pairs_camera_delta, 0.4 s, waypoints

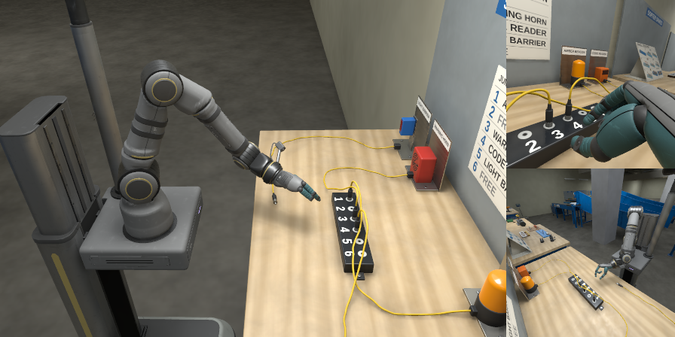R 166 76 1104, 75 53 40, 34 22 -92, 10, tips 13 24 104, 13 55 105, 6 36 62. Base. Camera 773, -4 -83 -55

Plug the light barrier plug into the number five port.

position x=-52 y=-26 z=+34 rotation rx=-17.1 ry=-22.8 rz=+5.3 grip=-1 thumb thumb_x=+0 thumb_y=+1 thumb_z=+0 index index_x=+0 index_y=+0 index_z=+0 middle middle_x=+0 middle_y=+0 middle_z=+0 | base forward=+0 left=+0 turn_left=+0.0
